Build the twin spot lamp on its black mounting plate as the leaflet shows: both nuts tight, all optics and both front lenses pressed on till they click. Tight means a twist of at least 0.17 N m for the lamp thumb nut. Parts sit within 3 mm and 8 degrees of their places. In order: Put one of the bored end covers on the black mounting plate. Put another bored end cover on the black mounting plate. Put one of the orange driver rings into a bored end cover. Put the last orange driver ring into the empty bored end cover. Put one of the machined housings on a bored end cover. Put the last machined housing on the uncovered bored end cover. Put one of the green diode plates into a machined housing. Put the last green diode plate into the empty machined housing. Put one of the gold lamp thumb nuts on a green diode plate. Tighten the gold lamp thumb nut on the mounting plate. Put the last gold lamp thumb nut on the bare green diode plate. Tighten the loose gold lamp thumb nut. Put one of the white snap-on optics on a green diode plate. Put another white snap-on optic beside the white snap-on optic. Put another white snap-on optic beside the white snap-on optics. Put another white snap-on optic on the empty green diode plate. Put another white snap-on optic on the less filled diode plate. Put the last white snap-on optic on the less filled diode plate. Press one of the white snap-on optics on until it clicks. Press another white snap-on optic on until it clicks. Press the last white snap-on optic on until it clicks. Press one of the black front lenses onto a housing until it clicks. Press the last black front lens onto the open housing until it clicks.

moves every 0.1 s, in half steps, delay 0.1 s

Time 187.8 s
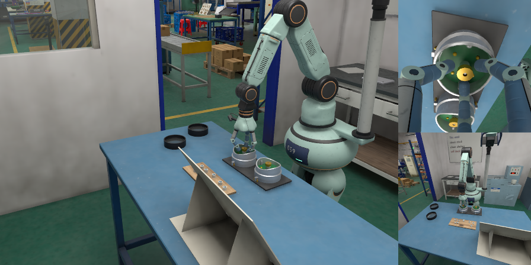C523 R546668598500600500598500518033t500475646i522513647m479512647e587530614

R500502500
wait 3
Rt500505500i496497500m504498500
hold
Ri496497500m504498500
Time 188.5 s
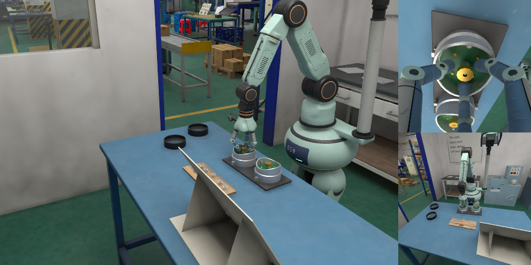C523 R546668598500600500598500518032t500476646i521512647m479512647e587530614

Rt500505500i495497500m505498500
Rt500505500i495498500m504498500
Ri499500500m505498500
Rt500503498i494497497m506497497
